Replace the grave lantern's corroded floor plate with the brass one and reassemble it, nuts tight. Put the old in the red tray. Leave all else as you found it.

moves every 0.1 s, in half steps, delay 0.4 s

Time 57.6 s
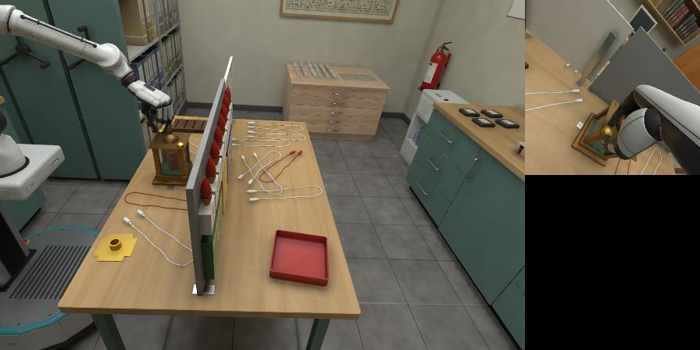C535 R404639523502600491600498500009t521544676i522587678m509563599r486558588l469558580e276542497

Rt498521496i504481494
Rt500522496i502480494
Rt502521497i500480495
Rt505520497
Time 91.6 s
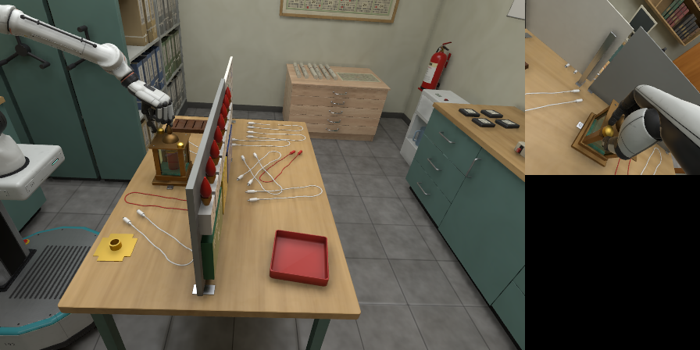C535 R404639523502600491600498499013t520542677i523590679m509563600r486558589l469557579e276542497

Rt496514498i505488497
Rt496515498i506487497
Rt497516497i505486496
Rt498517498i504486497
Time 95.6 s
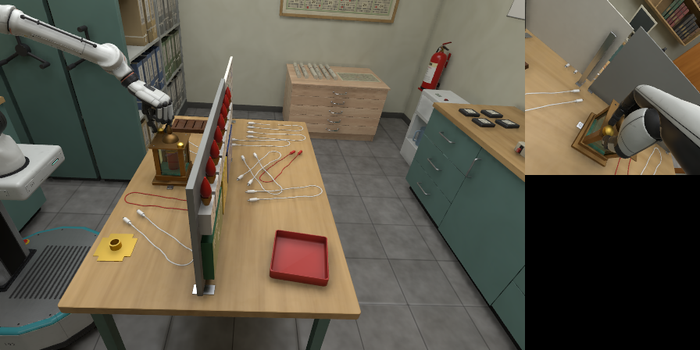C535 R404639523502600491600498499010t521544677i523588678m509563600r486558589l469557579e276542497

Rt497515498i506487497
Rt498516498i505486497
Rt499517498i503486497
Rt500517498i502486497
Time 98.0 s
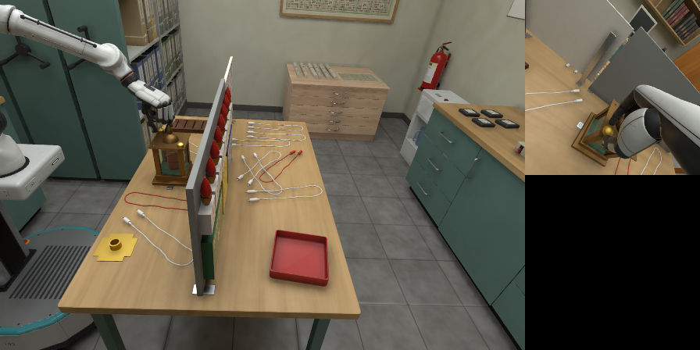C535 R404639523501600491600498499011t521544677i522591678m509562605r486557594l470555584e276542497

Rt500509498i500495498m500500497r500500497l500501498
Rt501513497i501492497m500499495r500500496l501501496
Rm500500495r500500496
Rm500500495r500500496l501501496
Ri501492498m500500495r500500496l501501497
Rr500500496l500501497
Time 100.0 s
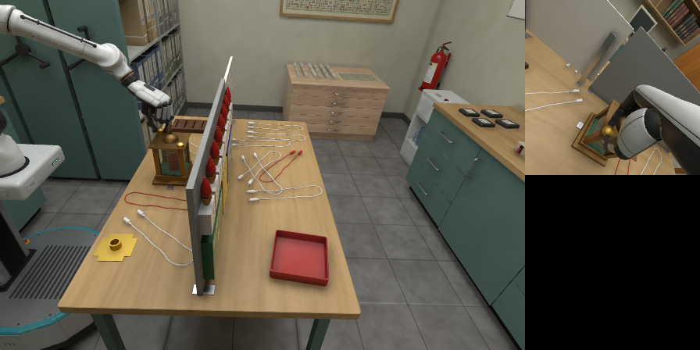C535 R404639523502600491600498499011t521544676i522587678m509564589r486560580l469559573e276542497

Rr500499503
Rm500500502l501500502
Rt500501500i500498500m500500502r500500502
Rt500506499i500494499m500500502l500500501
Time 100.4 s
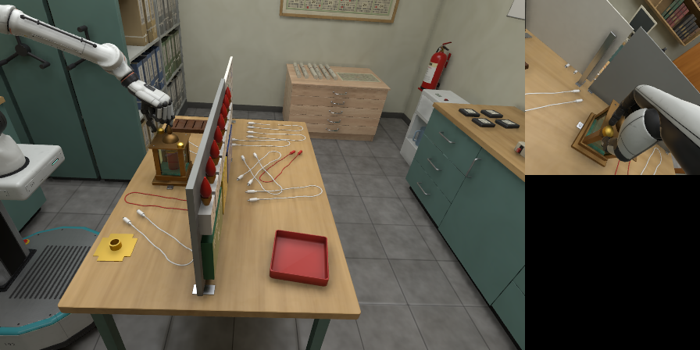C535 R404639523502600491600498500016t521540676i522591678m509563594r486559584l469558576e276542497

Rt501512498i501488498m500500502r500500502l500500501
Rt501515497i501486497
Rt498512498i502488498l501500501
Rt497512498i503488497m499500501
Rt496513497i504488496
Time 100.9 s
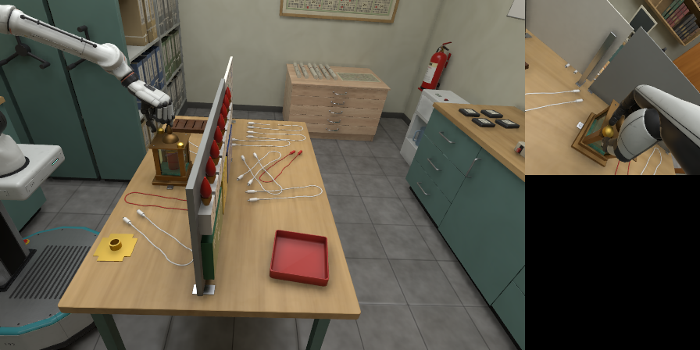C535 R404639523502600491600498500015t521541676i522591678m510563597r486558587l469558578e276542497

Rt496514497i506487496m500500501r500500501l500500501
Rt495515497i506487496
Rt494516497i506486496m500500501
Rt495517497i504485496
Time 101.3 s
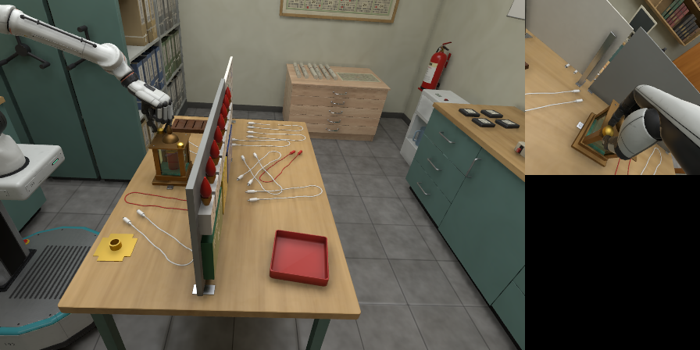C535 R404639523502600491600498499010t520544676i523587678m509563598r486558588l470558579e276542497

Rt495517497
R499498498500498500500t497517497i500486497
Rt492505499i504499500
Rt490502499i505502500
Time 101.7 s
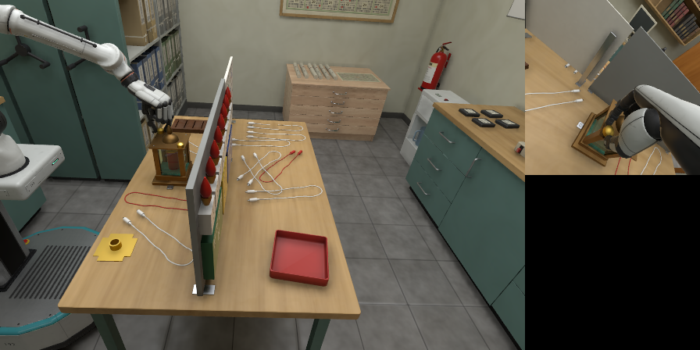C535 R404639523501600491600498499007t515545677i531585678m509563599r486558589l469558580e276542497

R501498495t492501499i504503500
Rt501495499i499506500
Rt510491499i491508500
Rt516491500i484509500
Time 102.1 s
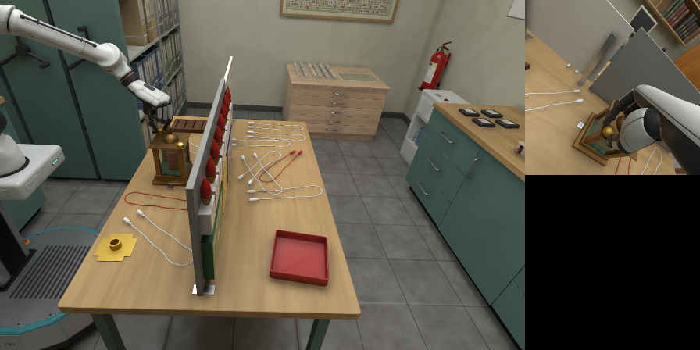C535 R404639524501600491600499500002t509548678i537580678m509563599r486558589l469558580e276542497

Rt516493500i485506500
Rt510501500i491499500
Rt505509499i498491499
Rt502514498i501486498
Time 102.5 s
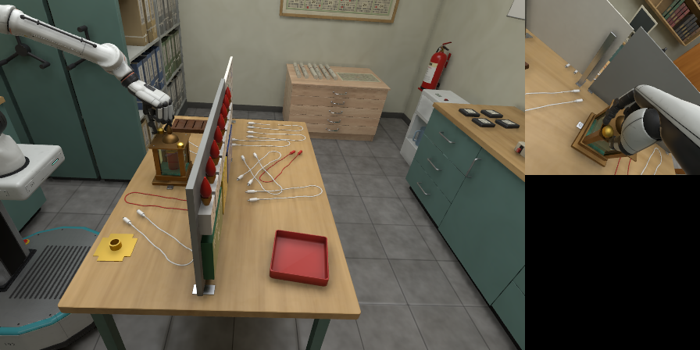C535 R404639523501600491600499500007t506546676i537586678m509563599r486558589l469558580e276542497

Rt498513497i501487497
Ri502488497
Rt497512497i503488496
Rt496513497i505488496
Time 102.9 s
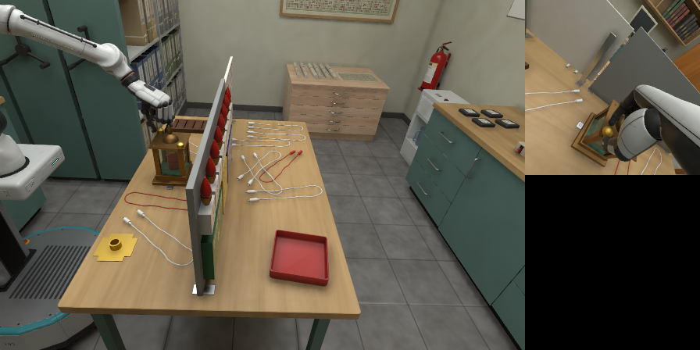C535 R404639523501600491600499500012t521542676i523589678m509563599r486558589l469558580e276542497

Rt495514497i506487496
Rt494516497i506486496
Rt495517498i505486497
Rt495517498i503485497
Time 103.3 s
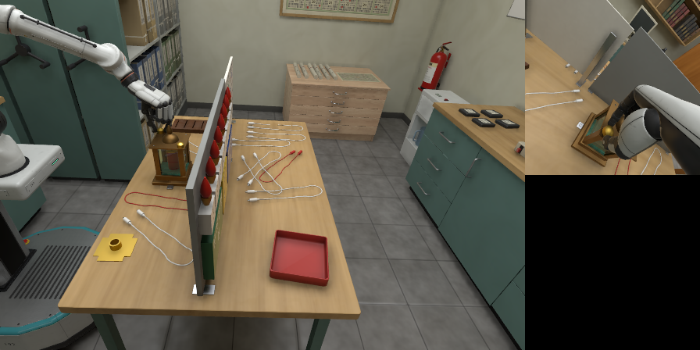C535 R404639523502600491600498500010t519544677i524587678m509563599r486558589l469558580e276542497

Rt496518497
Rt492506499i503497500
Rt491503498i504501499
Rt492501498i505502499
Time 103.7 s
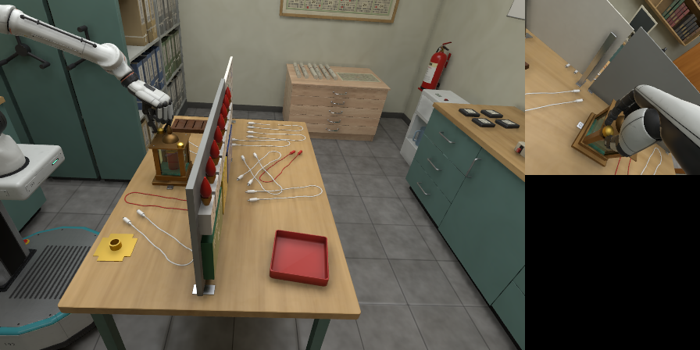C535 R404639523501600491600498500006t513546678i534583678m509563599r486558589l469558580e276542497

Rt499497499i501504500
Rt506492500i494508501
Rt514491500i486509500
Rt517492500i484507500
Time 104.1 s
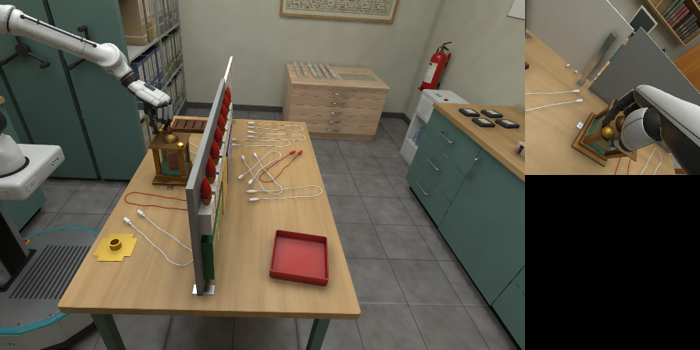C535 R404639523502600491600498500000t503550677i539581678m509563599r486558589l469558580e276542497

Rt513498499i489502499
Rt506505499i495494499
Rt502512498i499488498
Rt501514498i501486498
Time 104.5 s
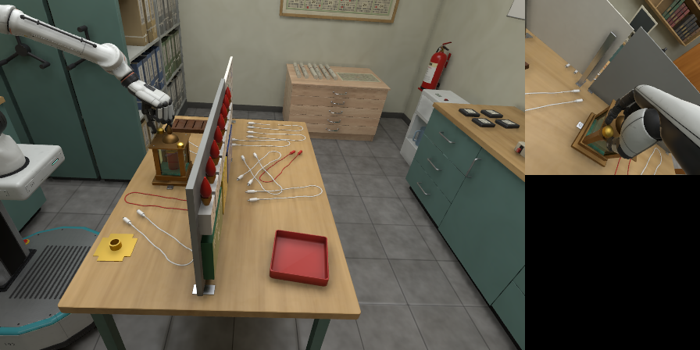C535 R404639523501600491600499500013t512542676i530590678m509563599r486558589l469558580e276542497

Rt499512497i502488497
Rt498512498i503488497
Rt497512497i503488496
Rt497513497i504488496
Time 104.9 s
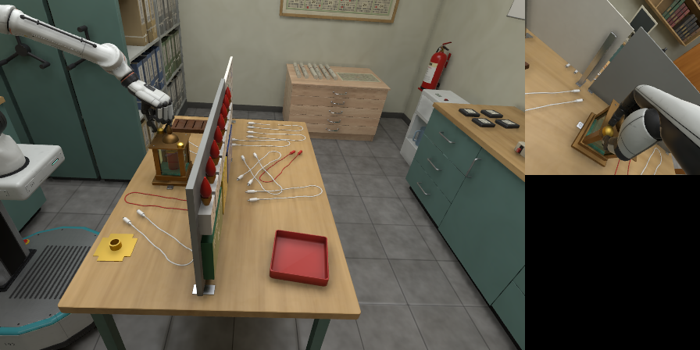C535 R404639523501600491600499500010t521543676i522587678m509563599r486558589l469558580e276542497

Rt496513497i504488496
Rt496514497i505487496
Rt496515497
Rt496514497
Rt497514497i501487497
Rt494500499i503501500
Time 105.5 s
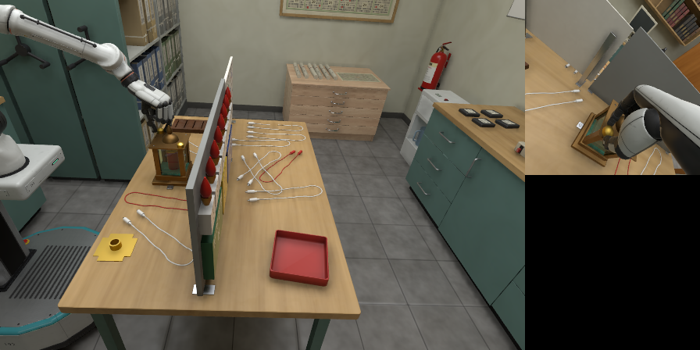C535 R404639523501600491600498500009t519544677i526586678m509563599r486558589l469558580e276542497

Rt493498499i504503500
Rt495497499i502504499
Rt501496500i497504500
Rt507496500i493504500
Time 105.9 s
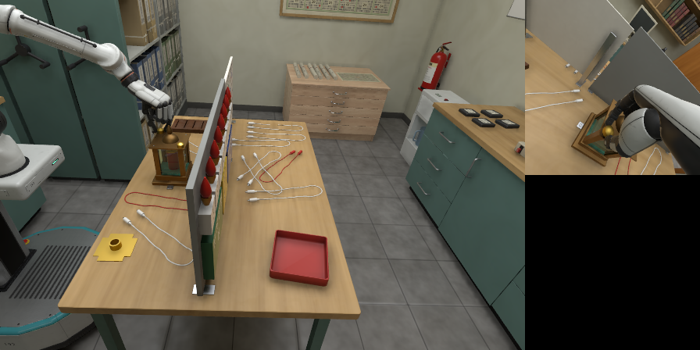C535 R404639523501600491600499500007t515545677i531585678m509563599r486558589l469558580e276542497

Rt510497500i490503500
Rt509499500i492501500
Rt506504499i496496499
Rt503510498i499490498
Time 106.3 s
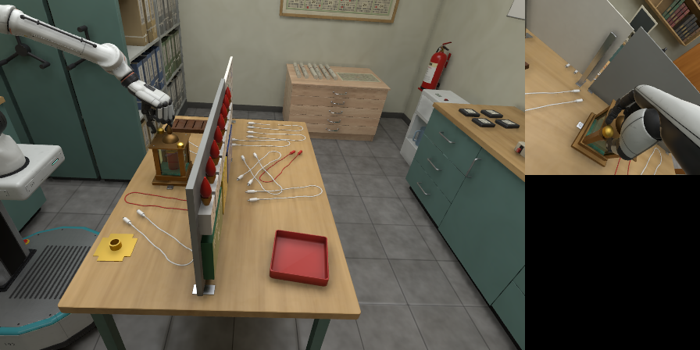C535 R404639523501600491600499500013t511542676i532589678m509563599r486558589l469558580e276542497

Rt502514498i501486498
Rt498513498i501488498
Ri502488497
hold
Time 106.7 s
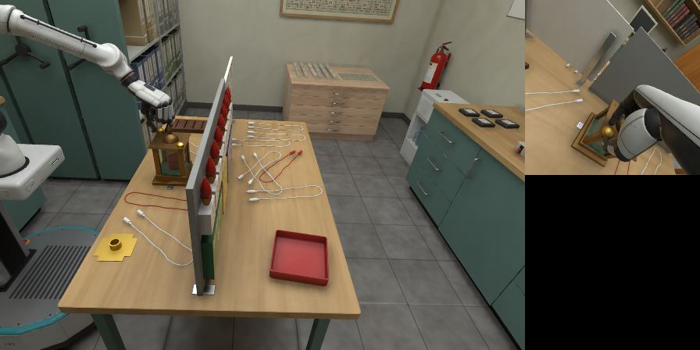C535 R404639523501600491600499500013t521542676i523589677m509563599r486558589l469558580e276542497

Ri503488497
Rt498512497
Rt498513497
Rt497513497i503488496
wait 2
Rt497500500i501501500
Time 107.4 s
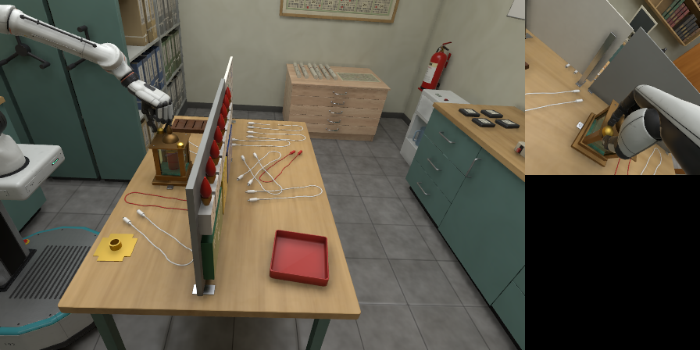C535 R404639523502600491600498500010t520544677i524587678m509563599r486558589l469558580e276542497

Rt496497500i501504500
Rt497496500i501505500
Rt500497500i500504500
Rt503498500i498502500
Rt505499500i496501500
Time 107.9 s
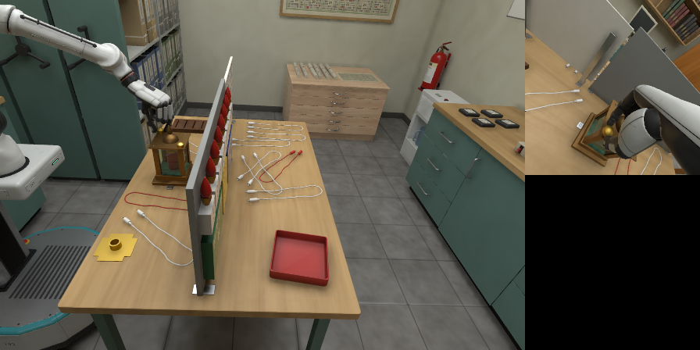C535 R404639523501600491600499500010t517543677i526587678m509563599r486558589l469558580e276542497

Ri496501500
Rt503502499i497497499
Rt502508498i499492498
Rt502513497i501486497
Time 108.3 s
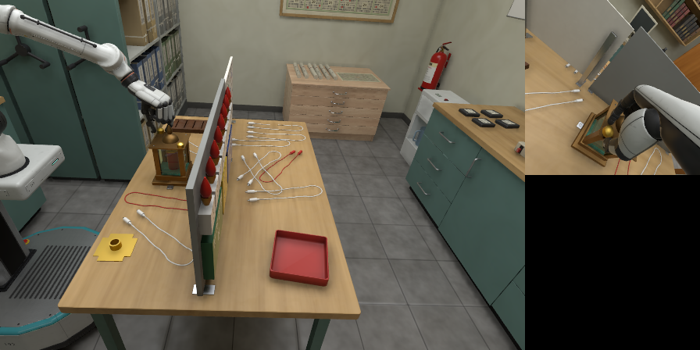C535 R404639523501600491600499500016t517540677i526592678m509563599r486558589l469558580e276542497

Rt499513497i502486497
hold
hold
Rt499512497
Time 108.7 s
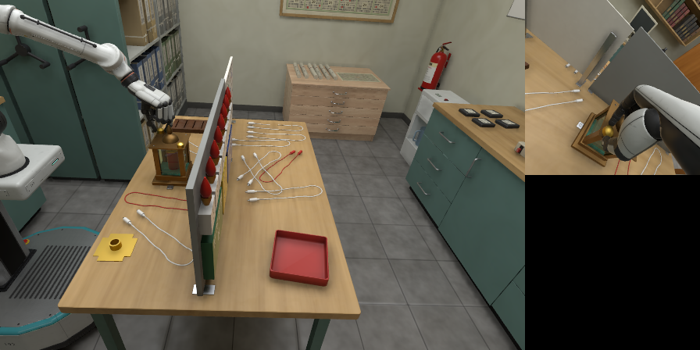C535 R404639523501600491600499500011t521543676i522588677m509563599r486558589l469558580e276542497

Ri502489497
Rt498512497
hold
Ri502489497
Rt498512497
Rt499501500i501500500
Rt499498500i501503500
Rt498496500i501505500
Rt499497500
Rt500498500i499502500
Rt502499500i498501500
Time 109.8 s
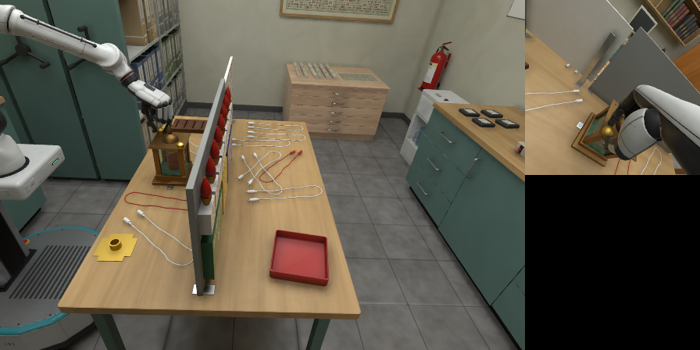C535 R404639523502600491600498500011t519543676i524588678m509563599r486558589l469558580e276542497

Rt503499500i497500500
Rt502501500i498499500
Rt501506499i499494499
Rt501512498i500488498
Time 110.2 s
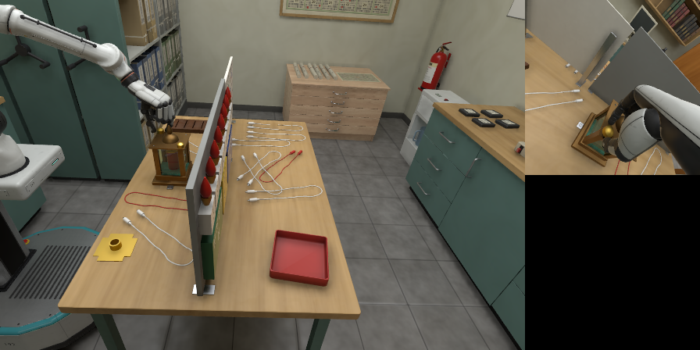C535 R404639523501600491600499500016t518540676i524592678m509563599r486558589l469558580e276542497

Rt501514497i501486497
Rt499512498i502488498
hold
Ri502489497
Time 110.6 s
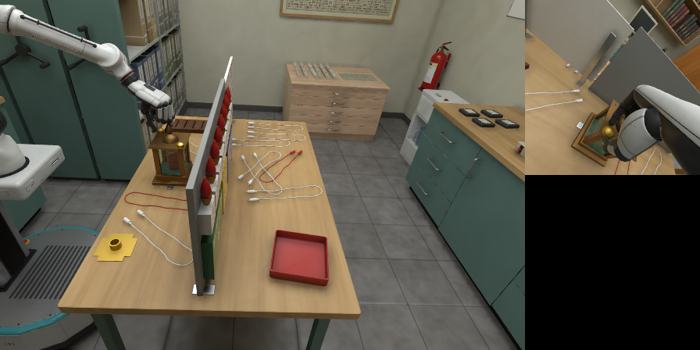C535 R404639523501600491600499500012t521542676i522589677m509563599r486558589l469558580e276542497

Rt499512497
hold
hold
Rt499512497i502489497
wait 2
Rt501510497i501491497
Rt500502499i500499499
Rt499496500i500505500
Rt499496500
Rt500497500
Ri499502500
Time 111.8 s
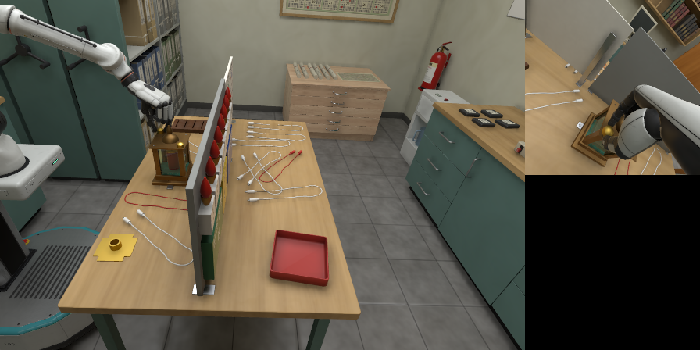C535 R404639523502600491600498500010t520544676i523587678m509563599r486558589l469558580e276542497

Rt502499500
Rt499500500i501500500
Rt501500500i499500500m500500502r500500501
Ri499501500m500499505r500500503l500499502
Rm500499505r500499504l500500502
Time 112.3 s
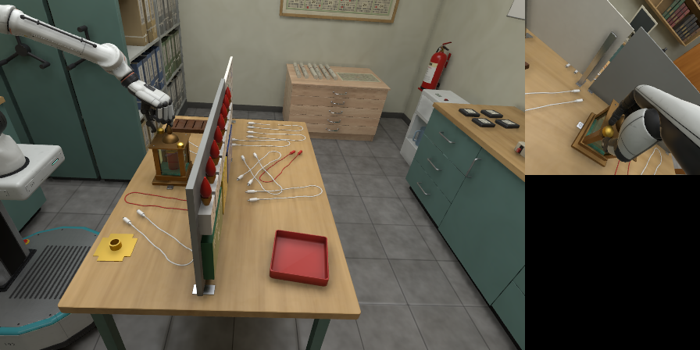C535 R404639523501600491600499500017t521539676i523592678m509563599r486558589l469558580e276542497

Rt500504500i499497500m500500504l501498504
Rt500509500i500491500
Rt501502500i500498500
Rt501505498i501496498m500500498r500500498l500500498
Rt501510497i501492497m500499495r500500496l501500496
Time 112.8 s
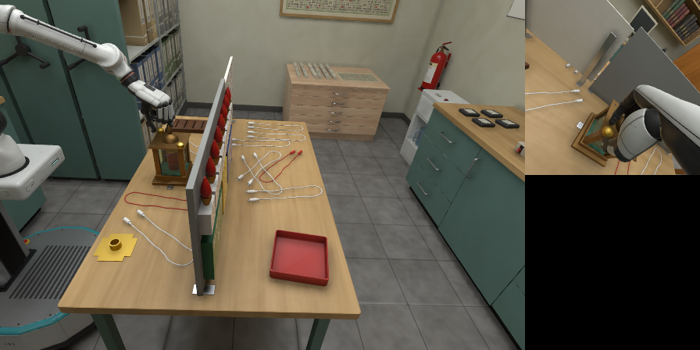C535 R404639523501600491600499500016t521539676i522593678m509562604r486557593l469557582e276542497

Rt501512497i501491497r500500496l501501496
Ri501491498m500500495r500500496l501501496
Rm500500495r500500496l501501496
Rr499500496
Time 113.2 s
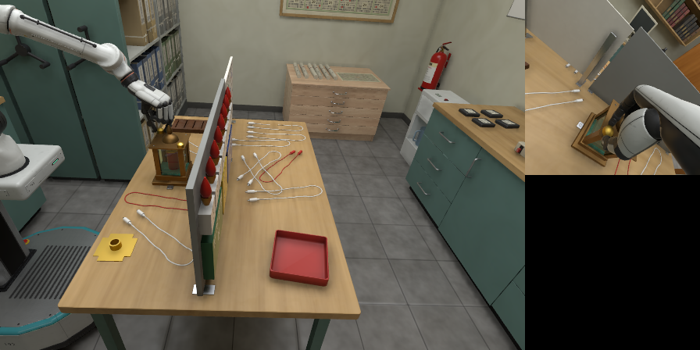C535 R404639523501600491600499500011t521543676i522588677m509562604r486557592l470556583e276542497

Rm500500496r499501496l500501497
Rt501511497m500500496r500501496l500501497
hold
Rm500500496r500501497l500501497
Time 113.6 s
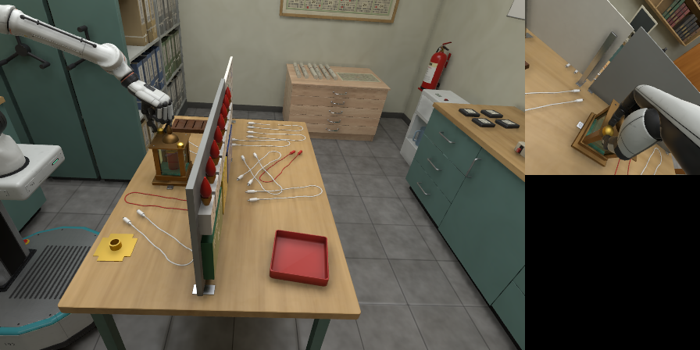C535 R404639523501600491600499500009t521544676i522587677m509562598r487557587l470557578e276542497

R499496498
Rm500501497r499502498
R499494498
Rm500502498r499502499l500501499
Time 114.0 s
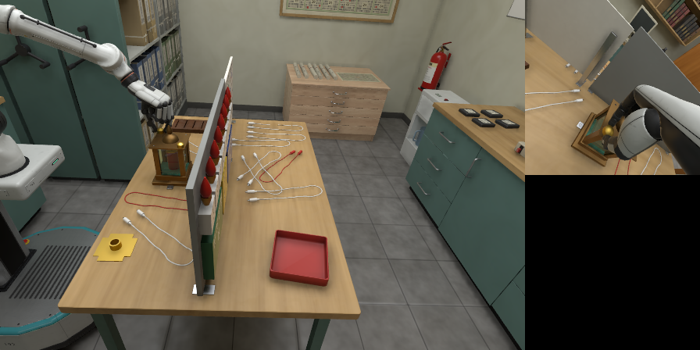C535 R404639523501600491600499500009t521544676i522587677m509562593r486558583l470558575e276542497

hold
hold
hold
R497496499t501512497i501490497r500501499
R497496499
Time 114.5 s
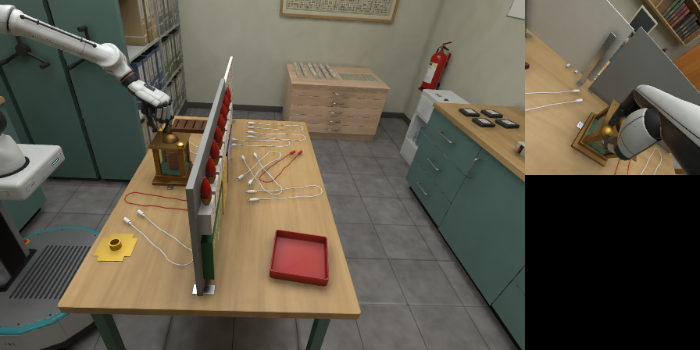C535 R404639523501600491600499500010t521544676i522587678m510563590r486560580l469559573e276542497

R497492499
R499488498
R499482498
R499478498
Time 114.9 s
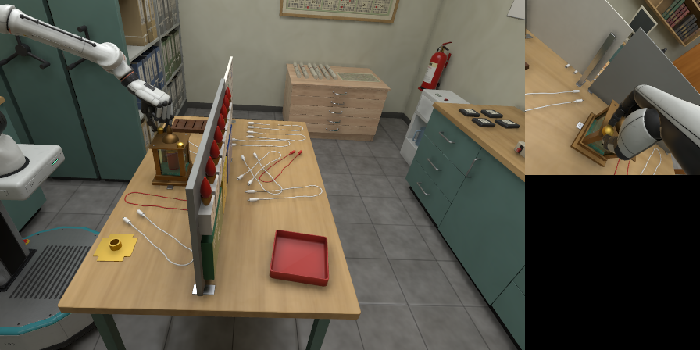C535 R404639523502600491600498500010t521544676i522587678m510564589r485560580l469560572e275542497

R497480499
R497488499
R499494498
hold
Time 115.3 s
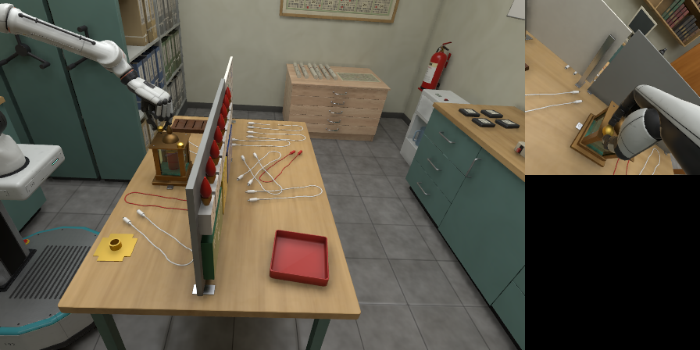C535 R404636523502600491600498500010t521544676i522587678m510564589r486561579l469560572e275542497

hold
R500480496
R499456491500498500500
R501424486500494500500
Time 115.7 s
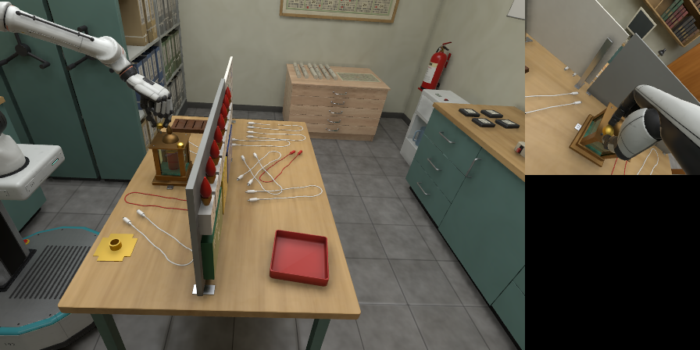C535 R404634523502600491600498500010t521544676i522587678m510564589r486561579l469560572e274542497

R504402479500492500500
R504394476500492500500
R506402475500492500500
R506422471501488502500
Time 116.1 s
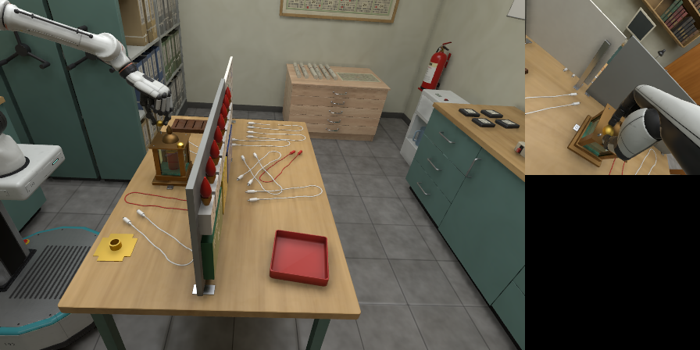C535 R404629522502600491600498501010t521544676i522587678m510564589r486561579l469560572e273542496

R506448464501486502500
R509476457500484500500
R510502452500482500500
R512532443500480500500
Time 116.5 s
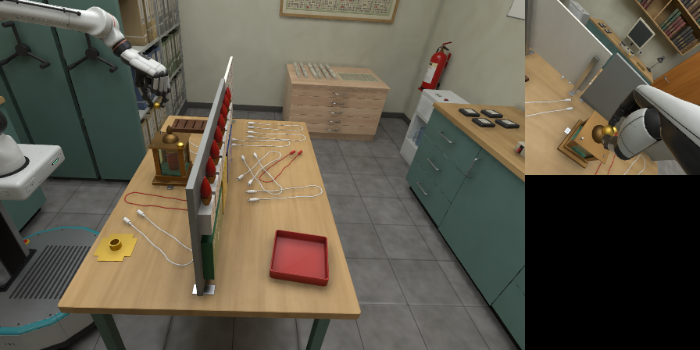C535 R405608518503600491600498507010t521545676i522587678m510564589r486561579l469560572e270541495

R514554438502478499500
R514572435502476499500
R514582431500474500500
R512586432500474500500
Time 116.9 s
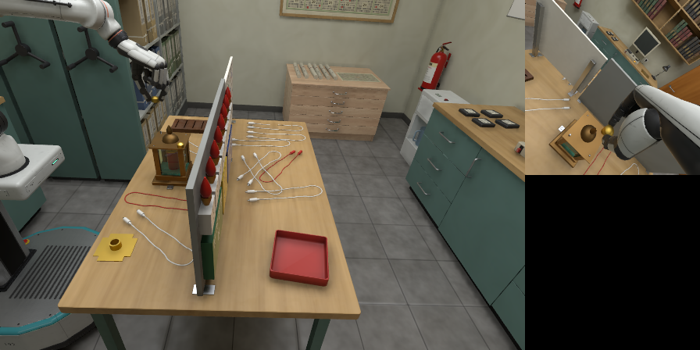C535 R407602509503600491598499520010t521545676i522587678m510564589r486561579l469560572e271541493

R512586432502474499500
R514586431502474499500
R514584431500474500500
R514584431500474500500
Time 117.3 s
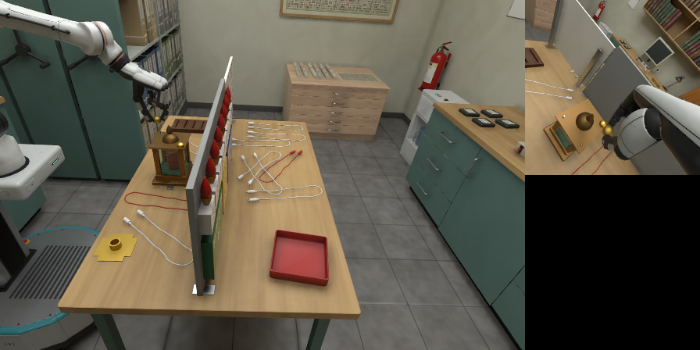C535 R411617495504600492593499538010t521545676i522587678m510564589r486561579l469560572e277542491

R513586433500474500500
R515586432499474498500
R513584433499474498500
R512584432500474500500
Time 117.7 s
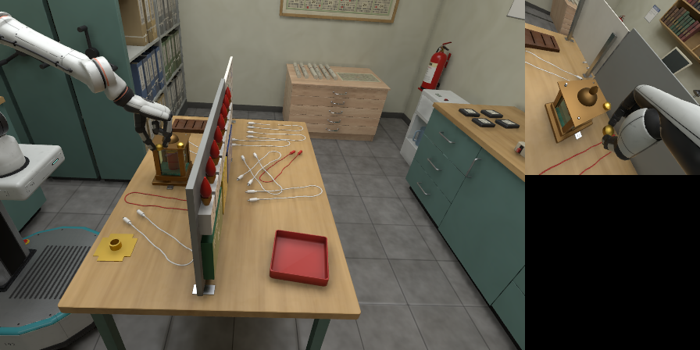C535 R415636480506600494583499556010t521545676i522587678m510564589r486561579l469560572e289546485

R512586432502474499500
R515586432502474499500
R514578438500476500500
R509562450499482498500
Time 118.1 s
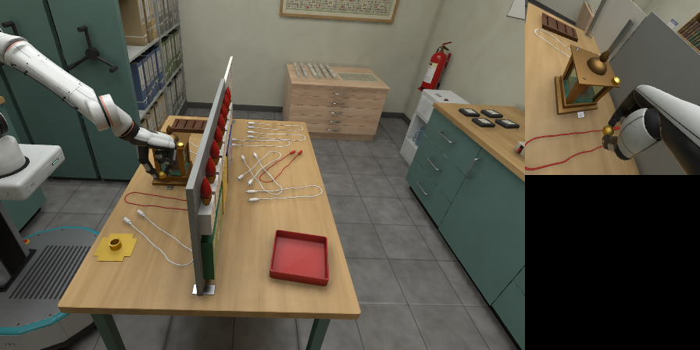C535 R418655466507600495570499572010t521545676i522587678m510564589r486561579l469560572e304555475

R505540466499488498500
R502518485
hold
hold
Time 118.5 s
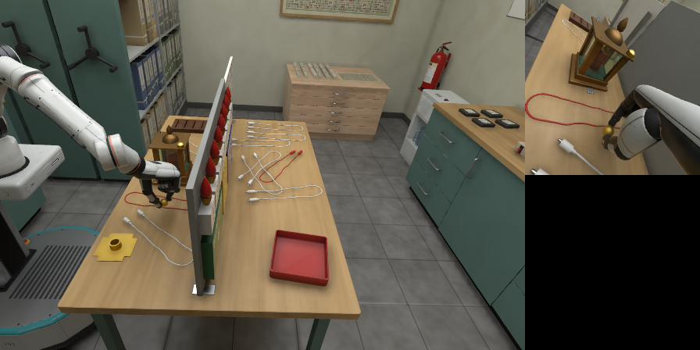C535 R422674451508600497554498584010t521545676i522587678m510564589r486561579l469560572e318570463

hold
hold
R498498501500498500500
hold
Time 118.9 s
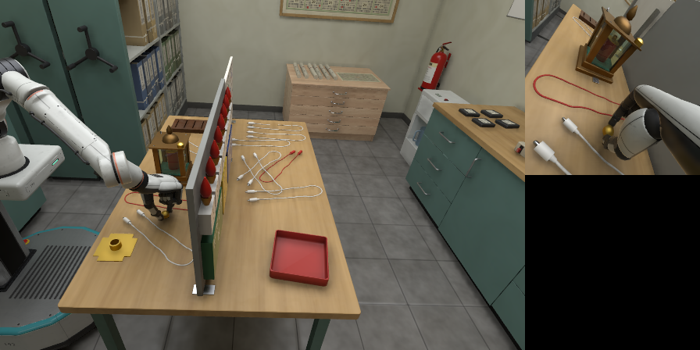C535 R423680446508600498549498587010t521545676i522587678m510564589r486561579l469560572e321576460

R498502501
R498504501
R498508501
R498508501
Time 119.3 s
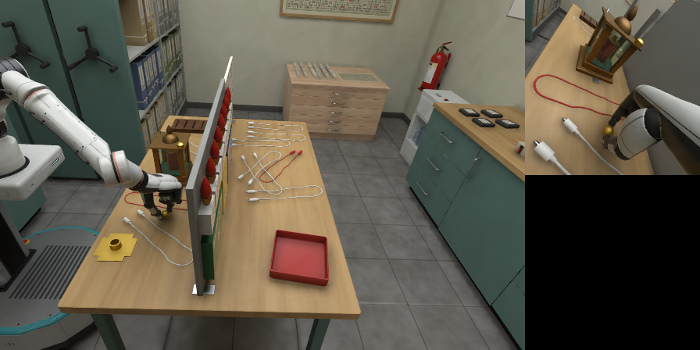C535 R423680446508600498549498587010t521545676i522587678m510564589r486561579l469560572e321576460

R498508501
R498506501
R498498501
hold
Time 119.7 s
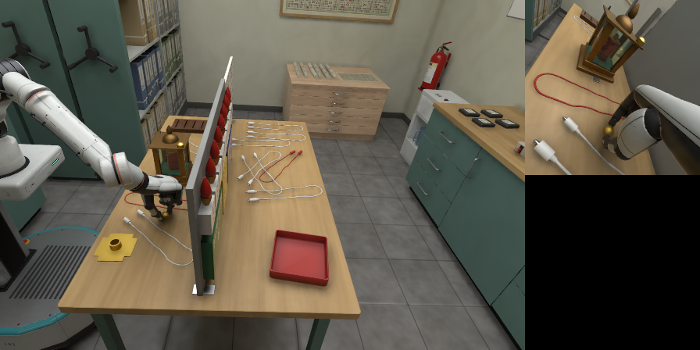C535 R423682446508600497549498587010t521545676i522587678m510564589r486561579l469560572e322576459

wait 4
Rt500506499i501494499
Rt500501500i500499500
Rt500499500i500501500
Rt500498500i500501500
Rt500498500i500502500
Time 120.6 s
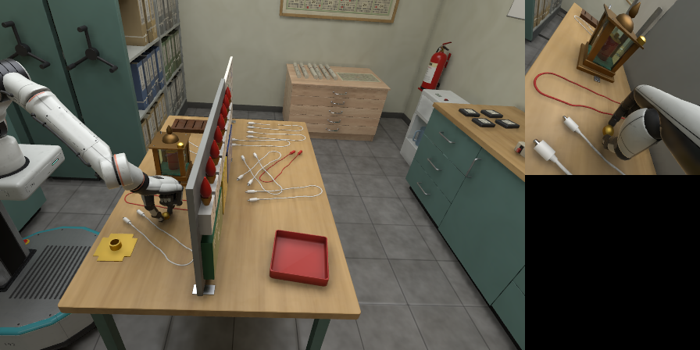C535 R423682446508600497549498587010t521545676i522587678m510564589r486561579l469560572e322577459

Rt500497500i500502500
Rt501496500i500503500
Rt501496500i500503499
Rt501496500i500501500
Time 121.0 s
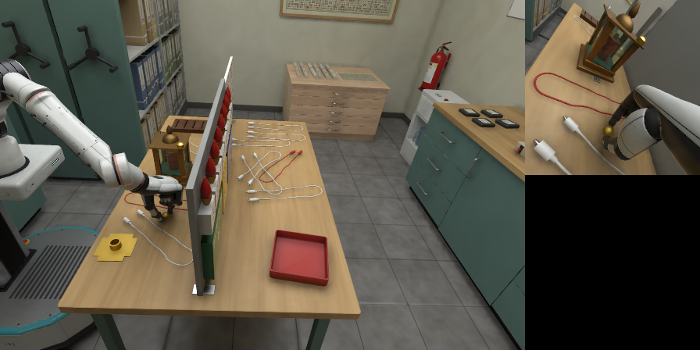C535 R423682446508600497549498587012t521543676i522590678m510564589r486561579l469560572e322577459

Rt500497500
hold
Rt500499500r501500500l499500500
hold
